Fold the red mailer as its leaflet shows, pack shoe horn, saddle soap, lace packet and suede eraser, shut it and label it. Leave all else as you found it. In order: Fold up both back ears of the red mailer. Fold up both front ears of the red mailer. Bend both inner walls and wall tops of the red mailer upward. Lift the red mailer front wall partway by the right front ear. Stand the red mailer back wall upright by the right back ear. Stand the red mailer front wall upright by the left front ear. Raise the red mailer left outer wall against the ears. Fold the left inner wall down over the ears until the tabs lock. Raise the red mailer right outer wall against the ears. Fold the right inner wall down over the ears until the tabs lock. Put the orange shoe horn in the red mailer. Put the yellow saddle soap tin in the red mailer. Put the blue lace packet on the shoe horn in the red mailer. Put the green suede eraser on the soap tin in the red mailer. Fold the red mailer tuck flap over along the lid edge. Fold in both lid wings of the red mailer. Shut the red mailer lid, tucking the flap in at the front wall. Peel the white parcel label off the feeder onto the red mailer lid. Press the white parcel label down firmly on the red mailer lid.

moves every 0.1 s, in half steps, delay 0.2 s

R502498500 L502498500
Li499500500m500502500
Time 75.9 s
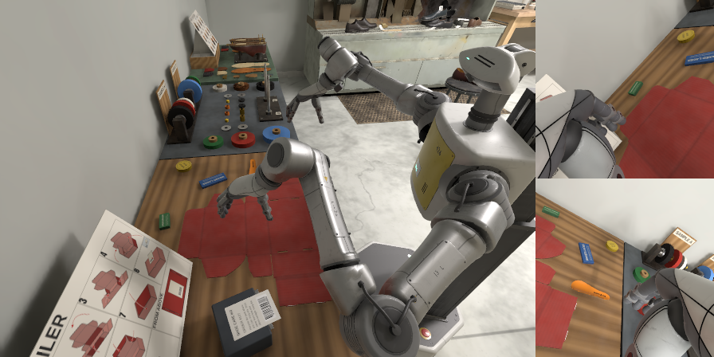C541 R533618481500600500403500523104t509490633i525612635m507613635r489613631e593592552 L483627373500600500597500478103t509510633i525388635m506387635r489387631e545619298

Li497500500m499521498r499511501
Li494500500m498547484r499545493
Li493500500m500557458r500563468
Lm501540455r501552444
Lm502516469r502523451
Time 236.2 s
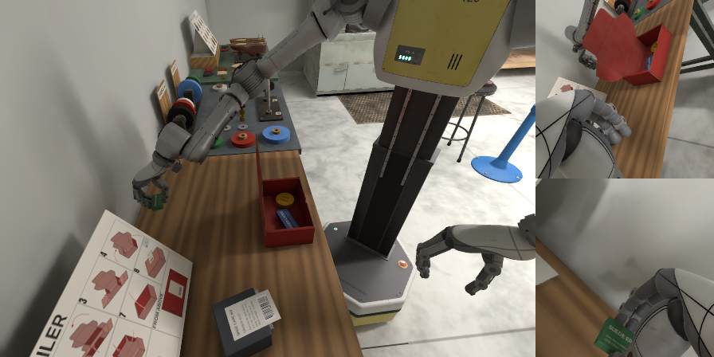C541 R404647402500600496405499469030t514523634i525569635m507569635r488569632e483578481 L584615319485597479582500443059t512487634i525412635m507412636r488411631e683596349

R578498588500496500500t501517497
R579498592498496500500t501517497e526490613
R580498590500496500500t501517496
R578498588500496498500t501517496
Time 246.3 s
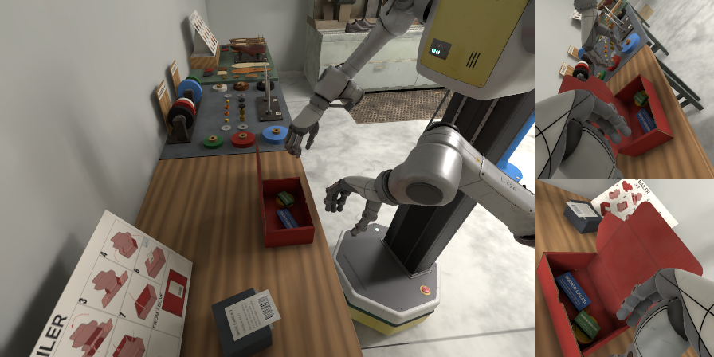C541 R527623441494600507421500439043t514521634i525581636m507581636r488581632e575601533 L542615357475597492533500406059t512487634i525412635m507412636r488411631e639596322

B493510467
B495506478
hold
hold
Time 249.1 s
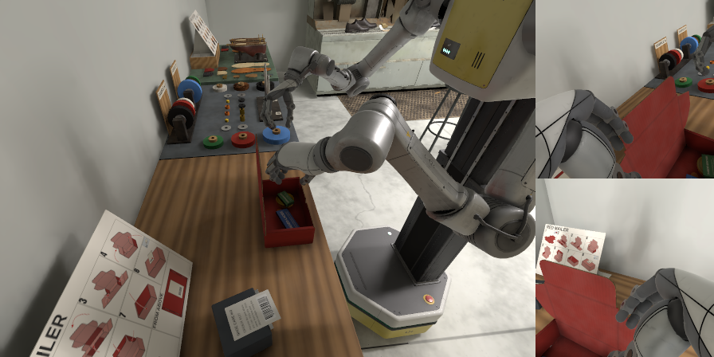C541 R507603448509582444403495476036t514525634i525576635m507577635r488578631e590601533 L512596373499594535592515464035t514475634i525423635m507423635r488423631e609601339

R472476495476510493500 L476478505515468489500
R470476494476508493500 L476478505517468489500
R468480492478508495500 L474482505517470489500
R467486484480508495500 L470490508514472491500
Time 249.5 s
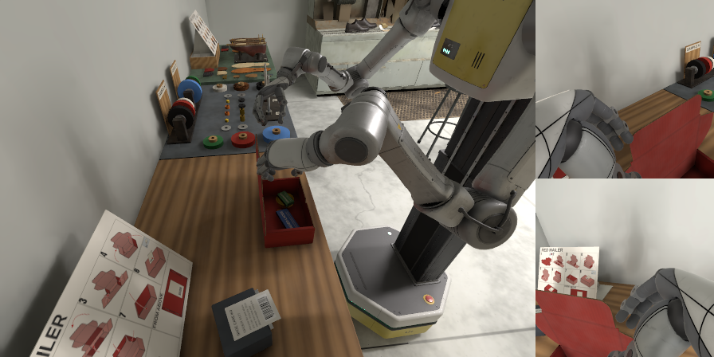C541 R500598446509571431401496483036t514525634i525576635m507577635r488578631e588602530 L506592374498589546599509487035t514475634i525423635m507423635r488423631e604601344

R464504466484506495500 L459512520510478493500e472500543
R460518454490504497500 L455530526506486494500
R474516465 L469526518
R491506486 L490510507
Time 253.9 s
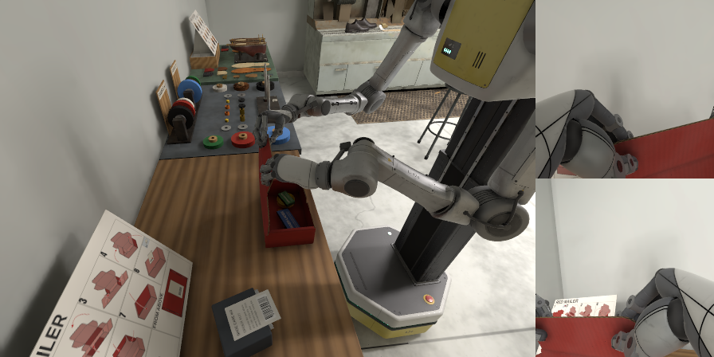C541 R496608426476549416417445491000t517544634i526558637m507556634r489553630e602612515 L500608388449569551583555508000t517457633i526443635m507445635r488446631e629614357

R518524501498498538500t503532484 L518526503496500538500t502471486m498511494
R516522501498498538500t503531484m499492496 L518524505496500538500t503470485i492516492
R514524501496500538500t503532484i494478489 L516526505496500538500t503470485
R512526501496500536500t503532484 L514528503496502536500t503470485i492516492
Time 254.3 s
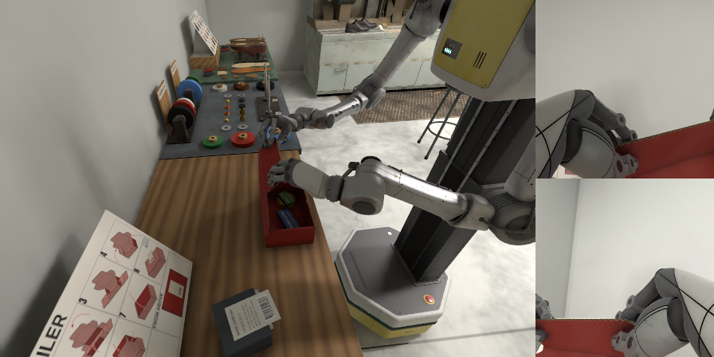C541 R499611427464538415435424493000t517544634i526557636m507557635r489556631e603610522 L503610388431554549565576507000t517458633i530445634m507445635r489445631e639615354

R510528501496498536500t503531484r500494497 L510530501496502536500t503471486
R506530500496498536500t503531484 L508532500496500536500t503470486
R506528500496500536500t503532485 L508532502496500536500t503470485
R508528500496500536500t503532484i495479490 L508532502496500536500t503469485i491515492
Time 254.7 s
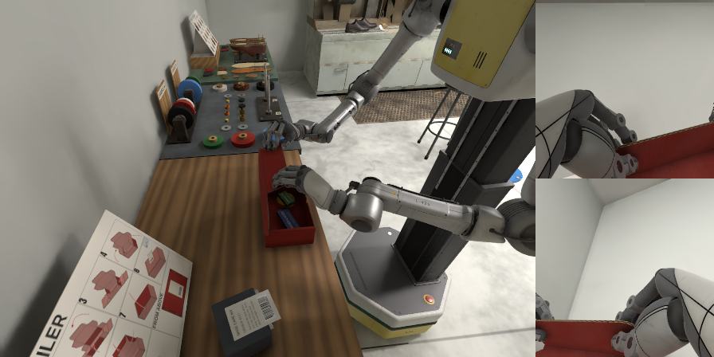C541 R502614427455524414459409496000t517543634i525556636m506557635r488557632e598608525 L506614388419535547541591504000t517458633i530446634m505444635r489444632e640612345

R508528500496498536500t503532484i495480490 L508530502496502536500t503469485r500508496
R506524500496498530500t503532484 L508528502496502530500t503469485i492515492
R506510500500498506500t503532484 L508512500500502506500t503469485m501512493
R510494501503498482500t502532484i495481491r501491496 L510494501503502482500t503469485m501513493
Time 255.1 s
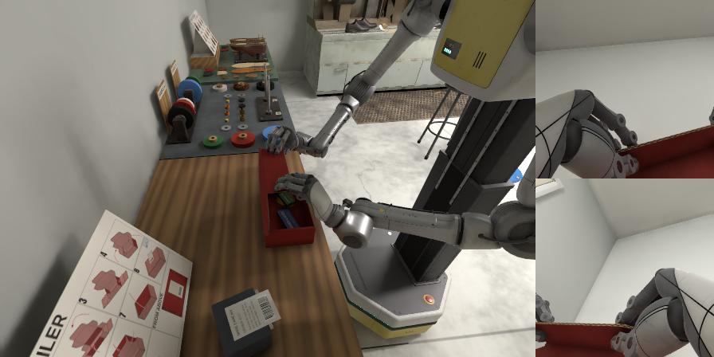C541 R503618427450509414485401499000t517543634i525555636m506558635r488559632e592607520 L507618389412512546515599502000t517458633i529446634m505444635r489443632e633610343

R526488503503498476500t502533484 L524488503503500478500t503469485i498514493
R538494506501500484500t502533484 L538494504503500484500t503469485i500513494m500512494
R544504506500500496500t502533484r500492496 L544504506502500496500t503469485
R546512506500500504500t502532484 L546514506500500504500t502469485m499511494
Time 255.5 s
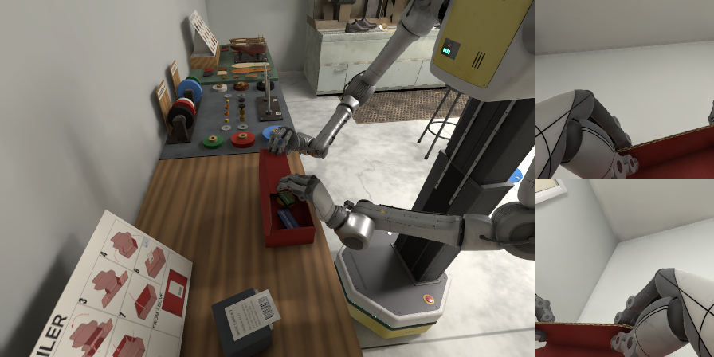C541 R506617427451511413483402498000t517543634i527555636m506557635r489558632e595607523 L510617389413515547517598501000t517458633i521445634m506444635r489443631e636610342

R544518504497498510500t502532484r500494497 L546520506499500510500t502469485i496514493m498510495
R542520504497498512500t502533484 L542522506499502512500t502469485
R528512503t502533484 L526514503t502469485
R510504501500500504500t502533484i493480490 L510506501t502469485i502512495
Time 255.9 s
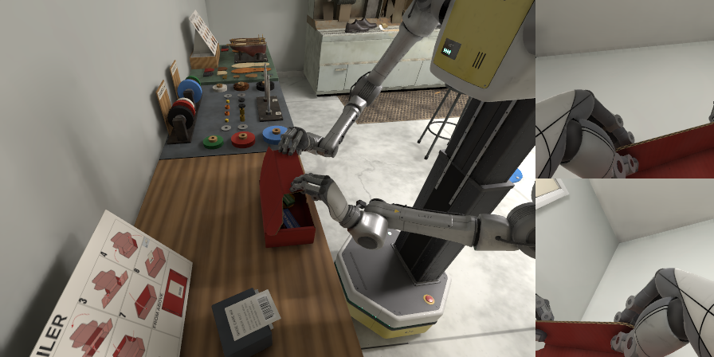C541 R515619428451509413484401498000t517543634i527555636m506557635r489557631e602609525 L519619390412514546516599501000t517458633i524445634m508444635r489444631e644611342

R502500500t502533484 Lt502469485i503512495
Rt502533484m500493496 L502500500500500500500t502469485m499511494
R500498500500500498500t501525489i495484493m500494497r500496498 L500498502t501477490i500511496m498508496r500506497
R492490500501500490500t500509497i498495498m500498499r500499499 L492490502503500490500t500492498i499504499m499503499r500502499
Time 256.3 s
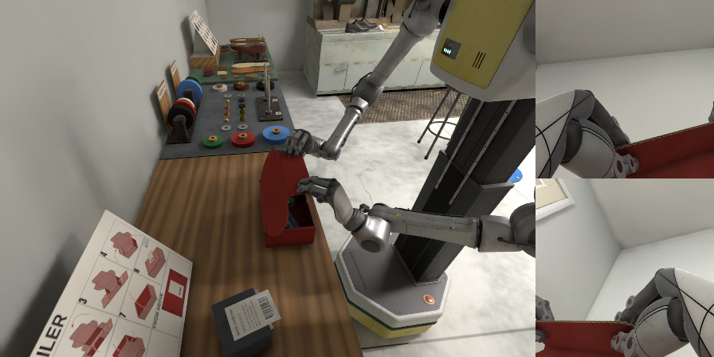C541 R518621429451507413488401499000t517543634i526556636m506556635r489557631e603610525 L522621390412511547512599501000t517458633i522445634m508444635r489445631e645611342

R482482499503500480500t500499500i501500500m499500500r500501500 L482482499503500478500t500501500i498500500m499500500r500499500
R476476501503500472500i501500500m499500500 L476478497503498472500i499499500m501499500
R474476503504500470500i501501500m500501500r500501500 L474474495504498470500t500500499i498499499r500499500
R470474506504502468500t500500499r500501500 L473472489506500468500t500500499i499499499m500499499
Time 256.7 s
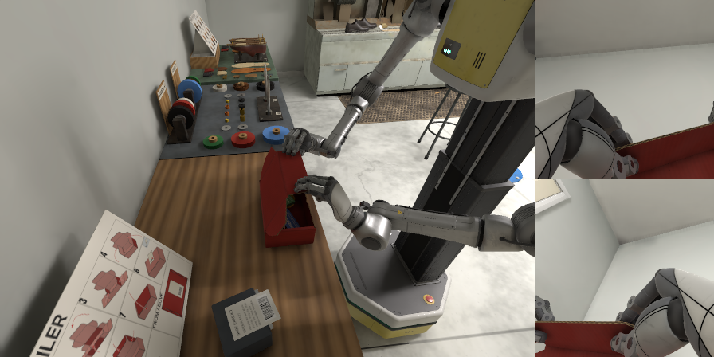C541 R516619428452511413481402498000t517541634i525557636m506557635r489558631e604609526 L520619390413516547519598501000t517460634i523444635m507444636r489444632e646611341

R467472512504502466500t500498499i501503499m500503499r500503500 L471470480504500466500t500502499i499497499m500497499r500497499
R469470528504500466500t499494500i501509499m500507500r500506500 L476470465504498466500t499506500i500492500m500492499r500492500
R472470545504500468500t498491500i499513499m500510500r500510500 L483470449504498468500t498510501i501488501m500490500r500487500
R477474555506504468500t498490501i499512500m501511501r500511500 L489474443504500468500t498511501i502486502m500490500r500487500
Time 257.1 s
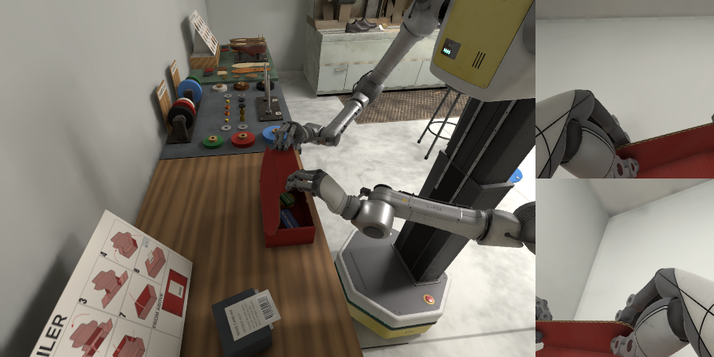C541 R510615429456524414459409496003t517540634i526558636m506559635r489559631e605609529 L514615388419534548541591504003t517461633i521442634m507441635r489442631e648611343

R479480553510506468500t498490500i499510500m501510500r500511500 L489478443502498468500t498510500i502487501m500489500r500489500
R482488541514508471500t499493500i499507500m500508500r500508500 L490488451502498468500t499506500i502493500m499492500r500493500
R484496529518508471500 L490496465502498468500i502497500
R485500521520510471500m500502500 L489500473500498468500e474502509
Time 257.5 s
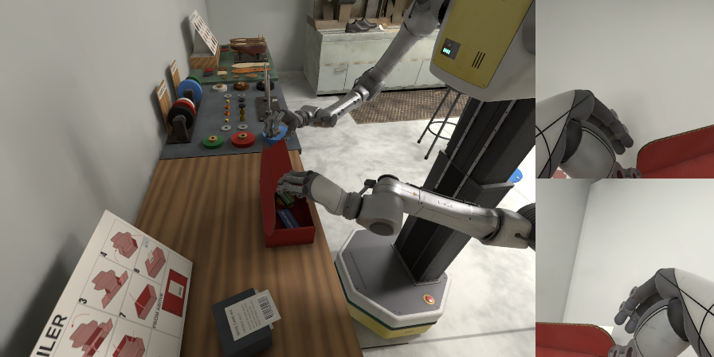C541 R504611439462538416439421493028t515528634i525573635m507572635r489572631e608607535 L511611377429551549561579506029t515473634i523427635m507428635r488426631e647610341

R485502519520510471500 L489502475500498468500
R487504519519510473500 L489502475500498468500
R487502519519510473500e492512460 L489502475500496470500t500499500
R485502519519510473500 L489502477500496470500
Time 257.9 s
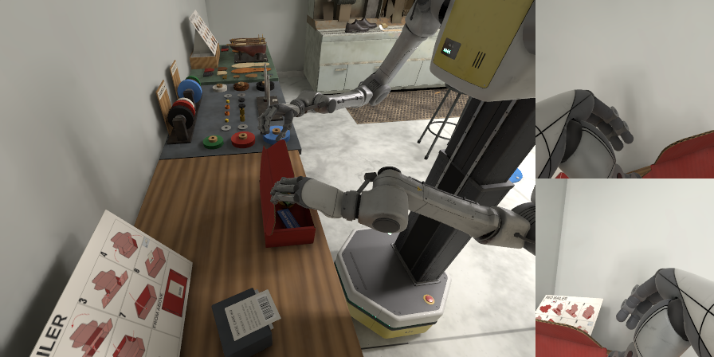C541 R501611445467556424423438488036t514525634i525577635m506577635r489577631e612610529 L509612370443566548578562507036t514476634i525424635m506423635r488423631e643610340

R485502519520510471500 L489502477502498470500
R485504519520510471500 L489504477502500468500
R485502517522510471500 L489504477500498468500
R485504517522510471500 L487504477500498470500
